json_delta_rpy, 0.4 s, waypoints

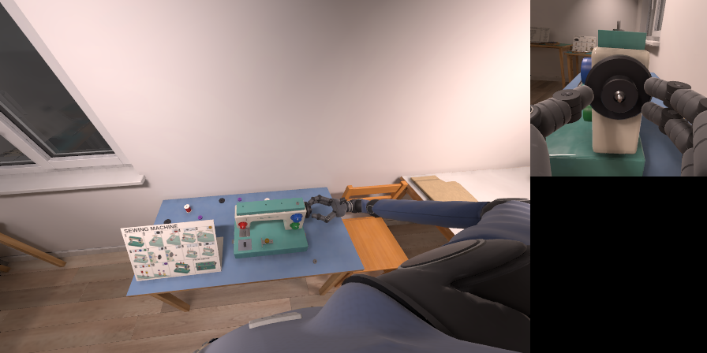R 557 -466 941, 25 97 1, 97 -25 0, 55, tips 0 -40 176, 15 37 178, -15 38 178. Base. Head -20 45. Camera 130 -39 1745, 66 -24 -71, -34 -94 -1

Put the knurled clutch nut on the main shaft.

{"arm": {"position": {"x": -13.2, "y": -50.5, "z": -0.6}, "grip": 0.37, "thumb": {"thumb_x": 0.0, "thumb_y": -0.4, "thumb_z": 0.0}, "index": {"index_x": 0.0, "index_y": 0.9, "index_z": -0.1}, "middle": {"middle_x": 0.0, "middle_y": 0.6, "middle_z": -0.1}}, "base": {"forward": 0.0, "left": -0.1, "turn_left": 0.0}}
